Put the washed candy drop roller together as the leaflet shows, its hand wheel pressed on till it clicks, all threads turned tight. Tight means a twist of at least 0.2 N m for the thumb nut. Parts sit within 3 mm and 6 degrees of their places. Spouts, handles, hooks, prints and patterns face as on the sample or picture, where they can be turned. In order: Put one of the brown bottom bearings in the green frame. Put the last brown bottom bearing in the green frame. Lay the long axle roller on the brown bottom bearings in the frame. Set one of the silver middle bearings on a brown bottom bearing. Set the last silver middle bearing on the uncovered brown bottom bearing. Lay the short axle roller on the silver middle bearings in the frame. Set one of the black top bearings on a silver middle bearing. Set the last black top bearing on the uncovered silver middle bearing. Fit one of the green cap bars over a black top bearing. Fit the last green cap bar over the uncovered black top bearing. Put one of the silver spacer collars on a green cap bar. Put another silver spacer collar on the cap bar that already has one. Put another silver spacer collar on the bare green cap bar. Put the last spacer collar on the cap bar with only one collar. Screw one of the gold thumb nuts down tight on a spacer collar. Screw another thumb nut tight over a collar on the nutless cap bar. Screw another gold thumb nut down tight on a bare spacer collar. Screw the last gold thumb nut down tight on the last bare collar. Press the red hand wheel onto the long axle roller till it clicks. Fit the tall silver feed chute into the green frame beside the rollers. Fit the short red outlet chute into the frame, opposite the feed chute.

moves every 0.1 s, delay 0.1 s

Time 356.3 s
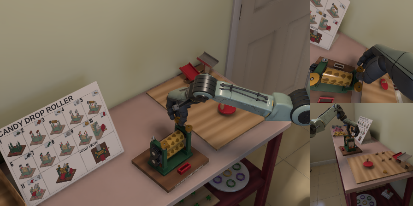C541 R519793571500600500441500581025t519534649i532579650m508578650r487551568e624758547

R500501501499466500500r500500501
R500500502499466501500r500499503
R501500502500467501500m500499501r500498505
R501500501500467500500t501500500m500500501r500499506
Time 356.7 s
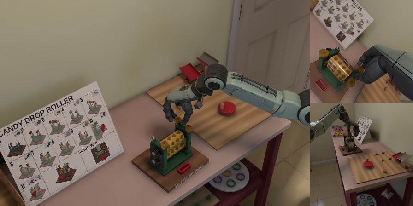C541 R519793571500600501406499534026t519534648i532579650m508579649r487550571e630761551

R500501501499467500500i499500499r500499506
R499501501499467500500r500499506
R500501501499467500500
R500500501499466499500r500499503
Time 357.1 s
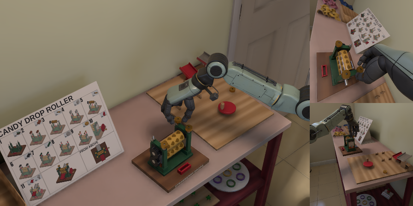C541 R518793571499600500401500489026t519533649i531579650m508579650r487549578e627759557

R500500501500465499500
R500500501500464500500r500500501
R500501501499464499500
R499500501499464499500
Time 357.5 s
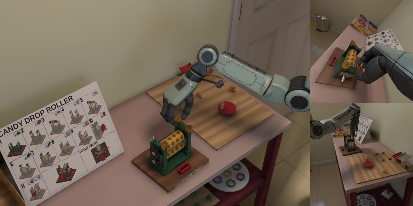C541 R518794572499600501421500439026t519533649i531579649m508579650r487548580e617752565

R500500501500464499500
R500500500500464499500
R500499499499466499500
R499499500500467499500
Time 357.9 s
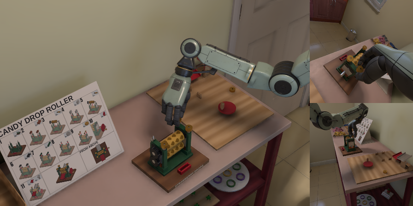C541 R518794572500600500465500406026t519533649i531579649m508579650r487548580e602740571

R499499500500470500500
R500499500500473500500
R500500500500475500500t500502500m500498500
R499499500500479500500t500504500i500497501m500495500
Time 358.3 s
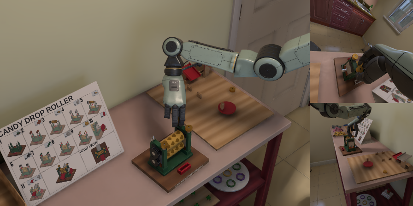C541 R518794572500600500509500400026t519534649i531579649m508579650r487548580e589725573

R500499500500484500500t500504500
R500500500501492499500t500504500i500496500m500495500
Rt500501499i500498499m500499499
R500500500500500500500t501516495i499491497m500493496r500500498
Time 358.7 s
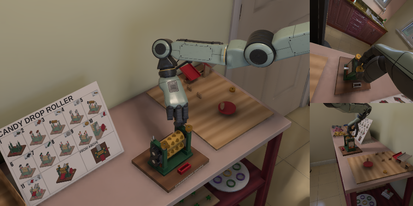C541 R518794572500600500529500404020t520536649i531577650m508574650r487548580e583716573

Rt503530489i498485495m500487493r500500496
R500499500t504538484i497481493m499483492
Rt504537484m499483492r500500496
Rt504537484i497480493m499482492r500500497
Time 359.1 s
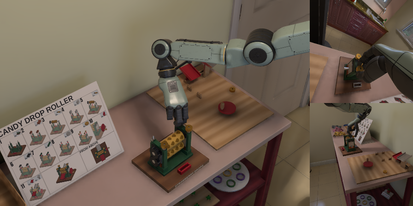C541 R518794572500600500529500404016t520539648i531575650m508573649r487548576e583717573

R500499499500502500500t504536484i497481493m500483492r500500497
R501499499500508500500t503534486i497482494m499484493r500501497
R501499500500514500500t503531488i497484495m499486494r500501497
R501499500500520500500t503528489i498486495m499488495r500501497
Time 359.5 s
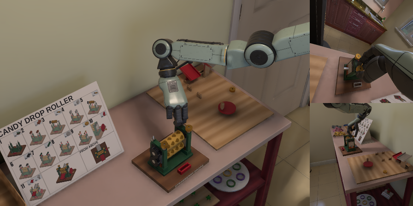C541 R518794572500600500520500402016t520539648i531575650m507573649r487549572e587723573

R501499499500524501500t503526491i498487496r500501497
R501499499500526501500t502522492i498489496m500490496
R501499499500530500500t502521493i498490497m500491496r500501498
R501500499500533500500t502520493i499491497r500502499
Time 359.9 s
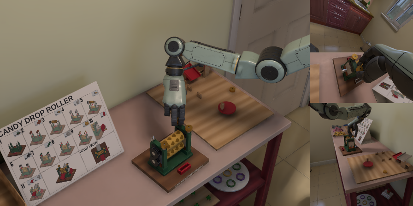C541 R518794572500600500482500402016t519538648i530575650m508573649r487550568e600738571

R501499499500535500500
R501499499500536500500t503522493i499490497
R501500499500536501500t504524492i498489497m500489496
R501499498500536501500t504526491i498488496m500488495
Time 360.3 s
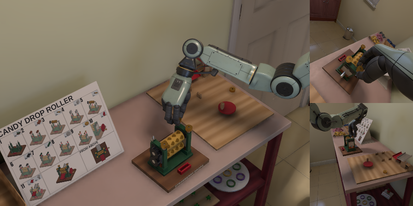C541 R518794572501600500434500425017t518538648i531574650m508573649r487552568e615751566

R501499498500536500500t505526491
R501500498501536500500t505525491i498489496
R501499498501534500500t505524492i498490497m499489495
R501499498501533500500
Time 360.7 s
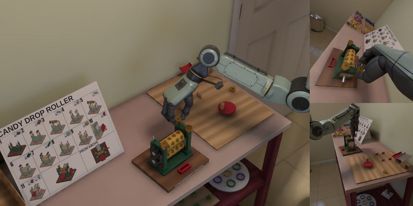C541 R519794572500600500404500471016t518538648i531574650m508574650r487552568e626758558

R501500498501533500500t506523492
R500499498501533500500
R500499498501533500500t505522493
R500499497501533500500
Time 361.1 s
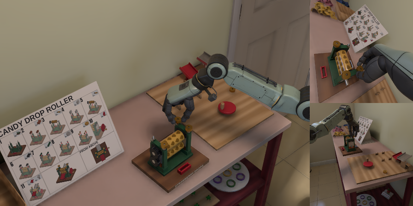C541 R519794572500600499402500521016t519538648i531575650m508574650r487552568e630761552

R500499497501533500500
R499499497501532500500
R499499498500533499500t505521493
R499499498500535499500t505520493i498490496
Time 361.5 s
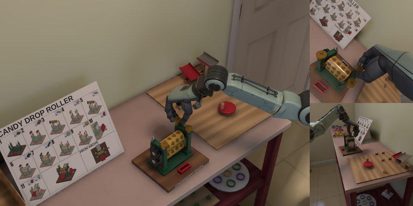C541 R519794571499600499425500566016t519539648i531575650m508574650r487552568e626759548

R499499497501535499500m500490495
R498499497501536499500t504521493m500490496
R498499498501533499500t502512497i498493498m500494498
R498499498501525499500t500502500i500499500m500499500
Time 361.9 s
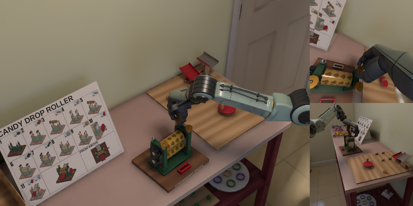C541 R519794571499600499471500596017t520539648i531576650m508574650r487552568e615754544

R498499498500513499500t500499500i500500501m499500500
R499499499500498499500i501500500
R500499499500484499500t501499499i500500499m500500499
R500500500500473500500t500499500i500501499
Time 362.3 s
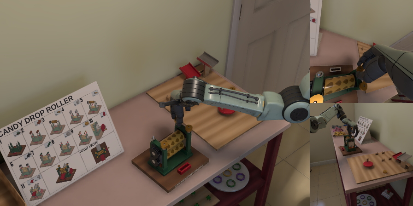C541 R518794571500600500481500598020t520537648i532577650m507576650r487552568e614753544

R500500500500466500500t500497500i499503500m501502499
R501500500500464500500
R500500500500464500500i500501500
R500501501500465501500
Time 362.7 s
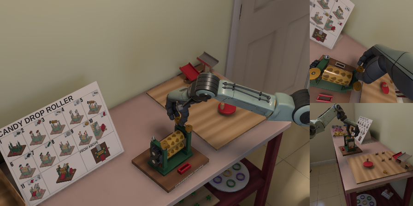C541 R519793571501600500435500576025t520535648i531580650m508579649r487552568e625759548

R501501501500466501500
R501500501500467500500
R501500501500467500500
R501501501499467500500r500499502
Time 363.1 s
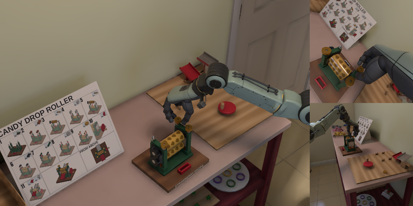C541 R519793571500600501405500532025t520534648i531579650m508578649r487552568e630761552

R500501501499468500500r500498505
R500500501500468500500
R500500501500467500500t500499500m500501500r500498505
R500501501499466499500r500499505
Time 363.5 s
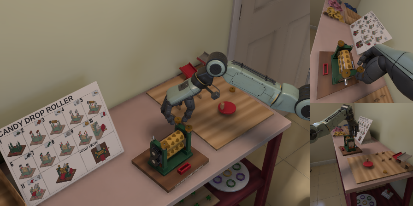C541 R519793571500600501402500482025t520534648i531579650m508578649r487550572e626758558

R500500502499465499500i499500500r500499505
R500500502500465499500r500499504
R499500501500464499500
R499500500499464499500r500500502
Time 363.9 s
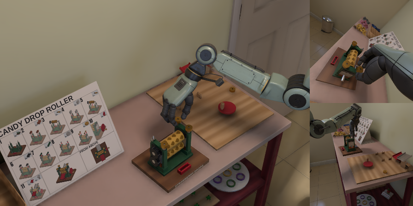C541 R519794572500600501425500434027t520533648i531579650m508579649r487548578e615751566

R500500500499464500500
R500500501500465500500
R500500501500465499500
R499499500500467499500
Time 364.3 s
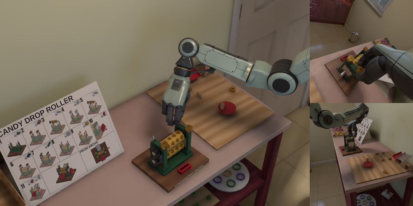C541 R518794572499600500471500404027t520533648i530579650m508579649r487549580e600738571

R499499499500472500500
R500499500501474500500t500499500
R500499500501477500500t500502500i500496500m500497500
R499499500500482500500t500503500m500496500
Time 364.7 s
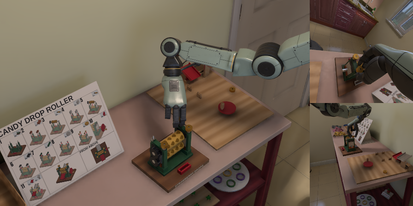C541 R518794572499600500515500401027t520533648i530579650m508579649r487549580e588724573

R500500500500489499500i500495500
Rt500498500i500496500m500496500
R500500500501499500500t500508498i500496499m500497499r500500499
Rt502521494i499490497m500492497r500500497
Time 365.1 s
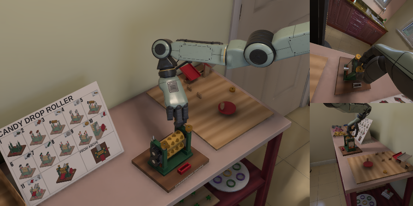C541 R518794572500600500528500404021t520534648i531575650m508574649r487549580e584717573

Rt503532488i498484494m499487494r500500496
R500500500499505500500t503528490i497485495m499489495
R500500500499512500500t503526491i497485495r500500497
R501500500500518500500t503527491i497484495m500489496r500500497
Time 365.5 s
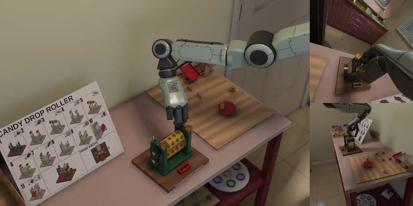C541 R518794572500600500523500403016t519538648i531574650m507572648r487549576e587722573

R501500500500523501500t504531488i497482493m500487494r500500497
R501500500500525501500t504527490i498485494m500489495r500501497
R501501500500528500500r500501497
R501501500500531500500t505529489i497484494m500488494r500501497
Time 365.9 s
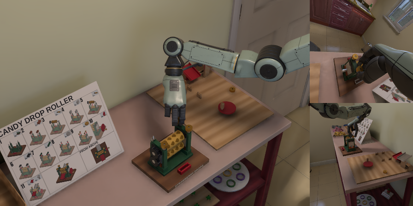C541 R518794572500600500488500401016t518538648i531573650m507573649r487549572e599737572

R501500500500533500500t505530488m500487494r500501497
R501500500500535500500t505530489
R501501500500536500500t506529489r500501498
R501500499500536501500
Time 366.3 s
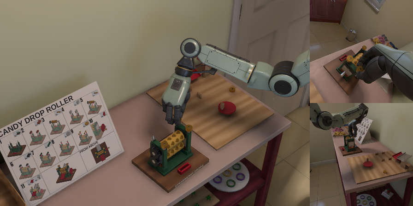C541 R518794572500600500440500420016t518538648i531574650m508573649r487550568e613750567

R501500499500536501500
R501501499500536500500t506528490i497485495m499488495r500501500
R501501499500535500500
R501500498501534500500
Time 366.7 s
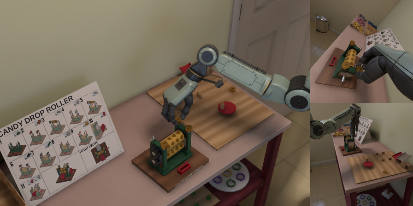C541 R519794572500600499404500471016t519538648i531574650m507573649r487552567e625758559

R501500498501533500500t505526490m500489495
R500501498501533500500
R500501498501532500500t505525492i498485495
R500500498500532500500t505525491
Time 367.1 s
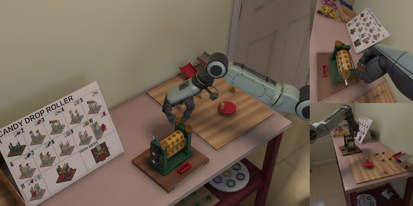C541 R519794572500600500401500515016t519538648i531574650m507573649r487552568e630761553

R500501498500533500500
R499501498501533499500t505524492
R499500498501533499500
R499500498501534499500
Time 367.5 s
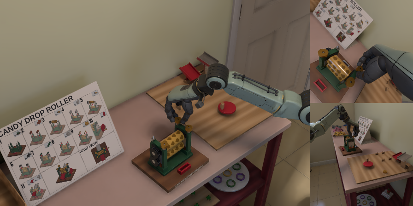C541 R519794571499600499421500561016t519538648i531574650m507573649r487552568e628760548

R499501498501535499500
R499500498500536499500
R499500498500535499500t505520494i497488496m500491497
R498500498501529499500t502509498i499495499m500496499
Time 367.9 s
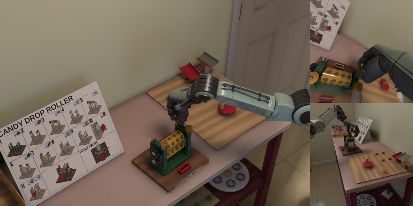C541 R519794571499600499464500593016t519538648i531574650m507573649r487552568e617755545

R499500498501520499500t500499500i501500500m500500499
R499500498500506499500i501500500m500500499
R499501499500491499500t500499500i500501500m500500499
R500500500500478499500m500500499
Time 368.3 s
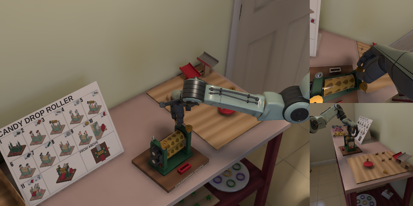C541 R518794571499600500485500599020t518537648i532576650m507575649r487552568e614753544

R500500499500468499500t500498500i499502500m500501500
R500500500500464500500t500497499i499503499m500502500
R501500500500464500500t500498500
R501501500500465500500i500501500m500501500
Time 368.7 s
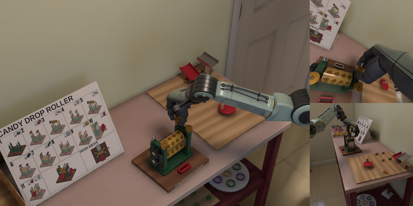C541 R519794571500600500440500580024t518534648i531578650m507578649r487552568e625759547

R500501501500466501500
R500500501500467501500
R501500501500468500500r500500501
R500500501500468500500t501500500r500498505
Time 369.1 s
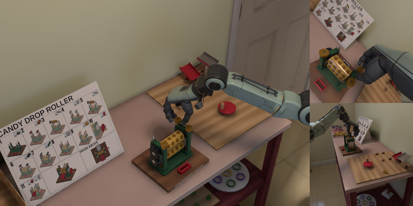C541 R519794571500600500408500539026t518534648i531579650m507578649r487552568e630761551

R500501501499467500500m501500501r500497508
R500501501499467500500m501501501r500497508
R500501502500468500500r500499506
R500500501500467500500t500499500r500500504
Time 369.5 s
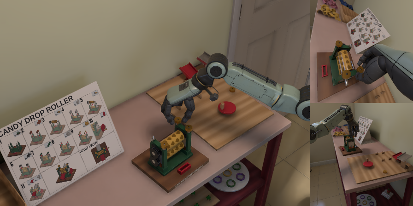C541 R518794571499600501401499490026t519534648i531579650m508579650r487548576e627759557

R500500501499466499500
R500500501499465499500
R500500501500464499500r500500501
R500500501500464499500
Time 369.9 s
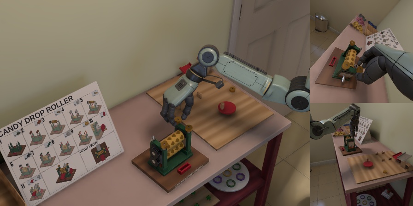C541 R518794572499600501424500435027t519533648i531579650m508579650r487549579e617753564

R499500501500464499500
R499500500500464499500
R500500500500465499500
R500500500500467499500
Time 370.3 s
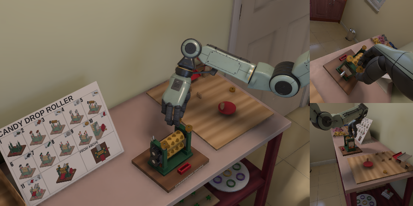C541 R518794572499600500463500407027t519533648i531579650m508579650r487549580e603741571

R500499500500470500500
R500499500500473500500
R499499500500475499500t500501501i500497500m500498500
R499499500500479499500t500504501i500494500m500495500
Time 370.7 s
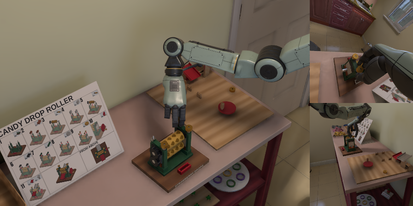C541 R518794572499600500508500400027t519533648i531579650m508579650r487549580e589725573

R499499500500483500500t500505500m500495500
R500500500500491500500t500506500i500499500m500496500
Rt501509497i499495498m500497498r500500499
Rt502519494i498489496m499493496r500500496
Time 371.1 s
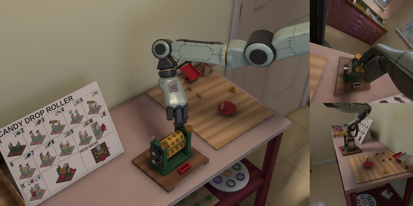C541 R518794572500600500528500404020t519536649i531576651m508574650r487549580e583717573

Rt502517495m500494497
R501500500500501500500t502519494i498489496m500494497r500500496
R501500500501507500500t502520493i498488496m500493497r500500497
R501500500501514500500r500500497
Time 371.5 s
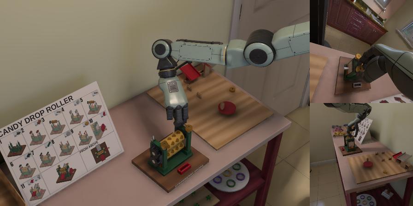C541 R518794572500600500526500403017t519538648i531575650m508573649r487549575e585720573

R501499500500519500500t503521493r500500497
R501499500500523500500i498488496m499492497r500501497
R501500500500525501500t505524492i498487496m499490496r500501497
R501500500500529501500t505522492i498488496m500491496r500501497
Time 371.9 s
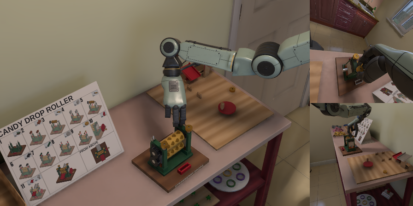C541 R518794572500600501490501401016t517538648i531574650m508573649r487550571e596734572

R501500500500532501500t506527490i497486495m500489495r500501497
R501500500500534500500t506530489i497485495m500488495
R501500500500535500500t506531488i497484494r500502499
R502500499500536501500t506530488
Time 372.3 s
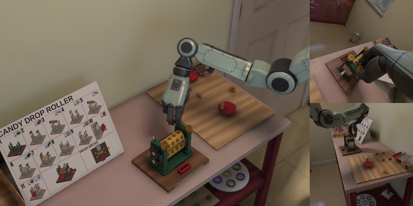C541 R518794572500600501448501415016t518538648i532574650m508573649r487551568e611748568

R502500499500536501500t506528490i497485495
R501500499500536500500t506526490i497486495m499489495
R501500498500536500500t507525491
R501500498501535500500t506523492i497487496m499490496
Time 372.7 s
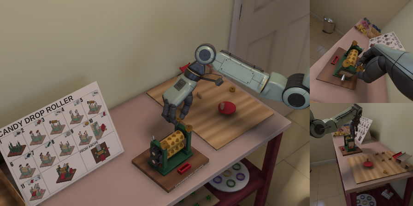C541 R519794572500600500410500456016t518538648i532574650m508574649r487552568e624757560

R501500498501533500500t506522493i497488496m499491496
R501500498501532500500
R500500498501533500500t506521493
R500500498501533500500
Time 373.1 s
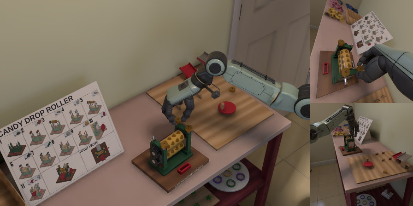C541 R519794572500600500400500506016t518538648i531575650m507574649r487552568e630760554

R500500498501532500500t506522492i498486495
R500500498500532500500t506525491i498485495m500490496
R500500498500533500500t505526491m500489496
R499500498501533499500t505526490i497484494m500489495
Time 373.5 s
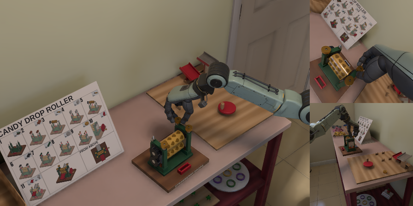C541 R519794571499600499416500554016t519539648i532574650m507574649r487552568e629760549

R499500498501534499500
R499500498501536499500t505525491
R499499498501536499500
R499499498500534499500t504518495i497489497m500492497
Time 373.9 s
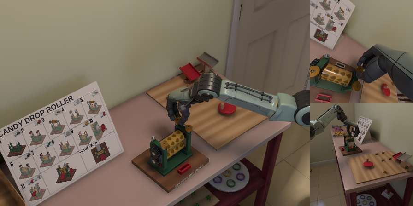C541 R519794571499600500455500589016t519539648i532574650m508574649r487552568e619756545

R499499499500527499500t501505499i499497499m500498499
R499499499501516498500t500500499i501500500m500501500
R499499499501501498500t500500499i501501500
R500500499500487499500t501500500
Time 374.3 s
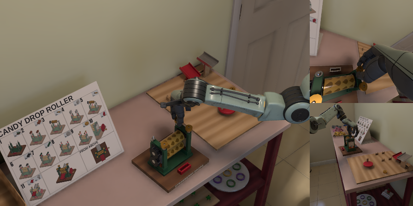C541 R518794571499600501487499599019t518537648i532576650m508576649r487552568e612752543

R500500500500475500500t501499500i499501499m500500499
R501500500500467500500t500498500i499502499m500502499
R501500500500464500500t500498500i500503500
R500500500500464500500
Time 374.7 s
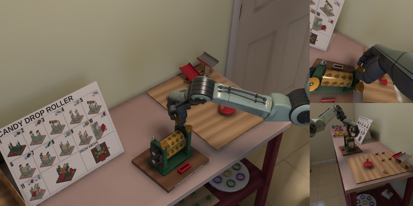C541 R519794571500600500448500586023t519535648i531578649m508578649r487552568e623758546

R500500501500466500500i500501500
R501500501500467500500
R501501501500467500500i500499500
R500501501499468500500
